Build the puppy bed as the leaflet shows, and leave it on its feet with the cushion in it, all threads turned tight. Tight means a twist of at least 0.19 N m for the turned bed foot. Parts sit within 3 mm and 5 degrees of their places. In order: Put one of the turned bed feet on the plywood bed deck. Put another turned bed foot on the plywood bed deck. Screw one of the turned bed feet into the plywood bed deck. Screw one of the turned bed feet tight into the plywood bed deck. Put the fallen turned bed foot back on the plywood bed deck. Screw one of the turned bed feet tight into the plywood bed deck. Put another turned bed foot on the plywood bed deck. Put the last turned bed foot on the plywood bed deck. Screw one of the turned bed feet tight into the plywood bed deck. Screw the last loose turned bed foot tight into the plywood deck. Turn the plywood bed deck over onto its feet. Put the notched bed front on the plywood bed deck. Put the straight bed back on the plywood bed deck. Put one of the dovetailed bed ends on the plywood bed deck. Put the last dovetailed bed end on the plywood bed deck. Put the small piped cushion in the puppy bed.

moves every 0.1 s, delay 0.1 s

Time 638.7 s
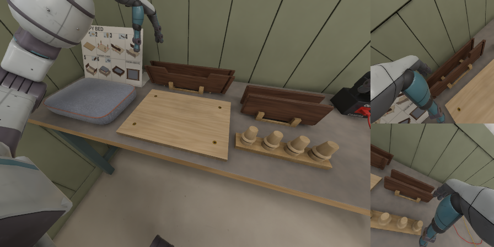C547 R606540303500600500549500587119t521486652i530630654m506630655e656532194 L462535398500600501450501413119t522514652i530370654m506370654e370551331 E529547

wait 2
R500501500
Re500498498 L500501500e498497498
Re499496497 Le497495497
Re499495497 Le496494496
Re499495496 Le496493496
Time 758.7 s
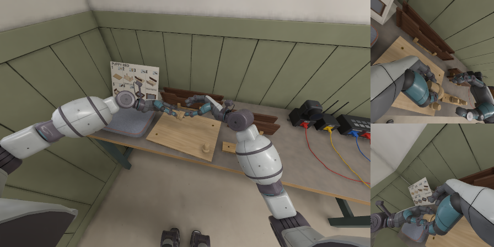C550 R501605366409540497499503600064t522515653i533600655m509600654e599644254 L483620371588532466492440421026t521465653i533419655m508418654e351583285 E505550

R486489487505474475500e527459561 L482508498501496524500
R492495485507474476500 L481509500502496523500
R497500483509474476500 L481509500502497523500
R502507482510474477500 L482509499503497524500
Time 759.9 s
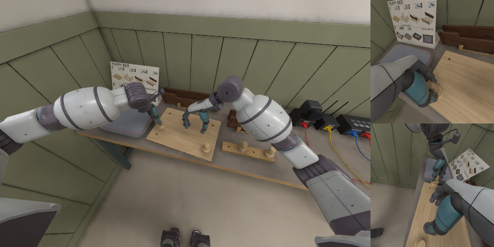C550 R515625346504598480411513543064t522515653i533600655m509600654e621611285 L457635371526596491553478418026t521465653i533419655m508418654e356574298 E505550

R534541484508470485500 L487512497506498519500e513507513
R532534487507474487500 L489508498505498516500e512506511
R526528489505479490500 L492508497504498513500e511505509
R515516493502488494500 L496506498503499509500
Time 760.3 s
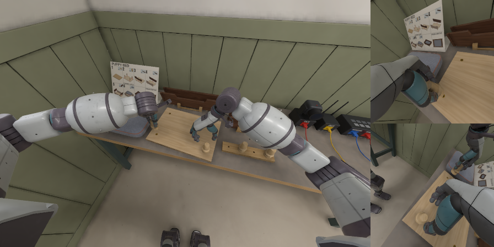C550 R528640341527596496404527511064t522515653i533600655m509600654e627608281 L451639370503600499558497419026t521465653i533419655m508418654e360576302 E505550

R505506497
hold
R499500500500500500500
L500500500
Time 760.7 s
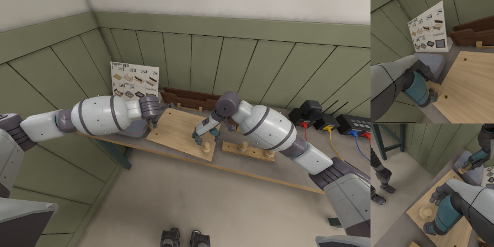C550 R530642340529596498405529507064t522515653i533600655m509600654e628608280 L451640370500600501559501419026t521465653i533419655m508418654e361577302 E505550

L500501500
L501511499
L502524499501500501500
L503531499502500501500
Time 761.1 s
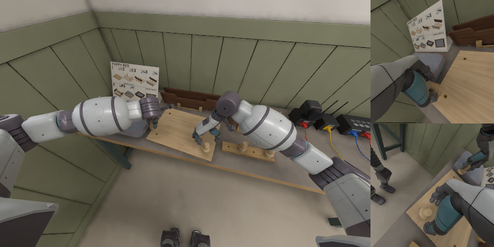C550 R530642340529596498405529507064t522515653i533600655m509600654e628608281 L451646370499600501558501419026t521465653i533419655m508418654e362579302 E505550

L502529500503500501500
L501521500e503507499
L501514500
hold
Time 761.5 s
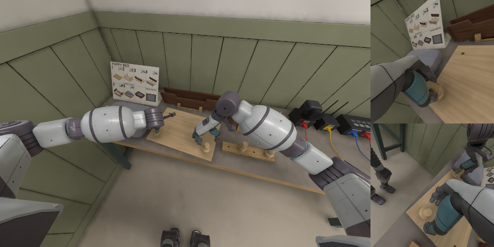C550 R530641341529596498405529507064t522515653i533600655m509600654e628608280 L452654371498600503558504419026t521465653i533419655m508418654e363583302 E505550

L500503499
hold
hold
L499501501499500499500
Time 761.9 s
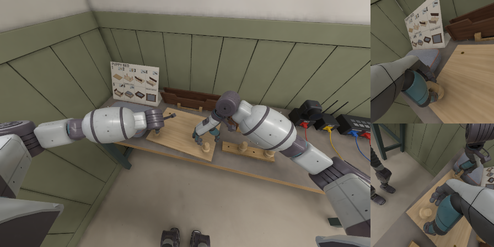C550 R530642341529596498405529507064t522515653i533600655m509600654e628608280 L452655370498600503558504419026t521465653i533419655m508418654e363583302 E505550

L499503502498500499500
L498504502
L499504501
L499504501
